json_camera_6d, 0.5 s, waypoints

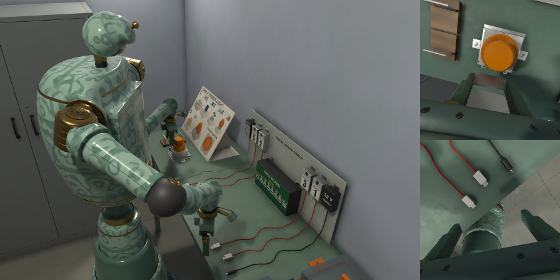R -8 351 1154, -1 86 50, -9 50 -86, 110. L -213 -2 1734, -7 81 59, 39 56 -73, 55. Base. Camera 1780, 1 -86 -50
{"right": {"position": [-0.008, 0.351, 1.154], "rotation": [0.996, 0.054, -0.068, -0.086, 0.499, -0.862], "gripper": 0.110}, "left": {"position": [-0.213, -0.002, 1.734], "rotation": [0.918, -0.180, 0.354, 0.391, 0.561, -0.729], "gripper": 0.055}, "base": [0.000, 0.000, 0.000]}

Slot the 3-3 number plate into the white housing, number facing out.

{"right": {"position": [-0.008, 0.351, 1.154], "rotation": [0.996, 0.054, -0.068, -0.086, 0.499, -0.862], "gripper": 0.110}, "left": {"position": [-0.210, 0.004, 1.735], "rotation": [0.918, -0.182, 0.352, 0.391, 0.558, -0.732], "gripper": 0.051}, "base": [0.000, 0.000, 0.000]}
